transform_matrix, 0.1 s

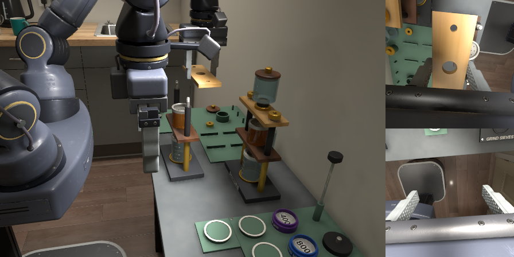R 303 -321 272, 0 0 -100, 0 -100 0, 110. L 472 5 271, 0 0 -100, -100 -5 0, 57. Base. Camera 276 -710 503, 22 86 -47, 97 -22 4
right matrix: 1.000 0.000 -0.002 0.303 0.000 -1.000 0.000 -0.321 -0.002 0.000 -1.000 0.272; gripper: 0.110
left matrix: 0.048 -0.999 -0.003 0.472 -0.999 -0.048 -0.004 0.005 0.004 0.003 -1.000 0.271; gripper: 0.057
base: 0.000 0.000 0.000

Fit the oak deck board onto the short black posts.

right matrix: 1.000 0.000 -0.001 0.303 0.000 -1.000 -0.001 -0.321 -0.001 0.001 -1.000 0.272
left matrix: 0.047 -0.999 -0.002 0.459 -0.999 -0.047 -0.004 0.005 0.004 0.002 -1.000 0.266; gripper: 0.047
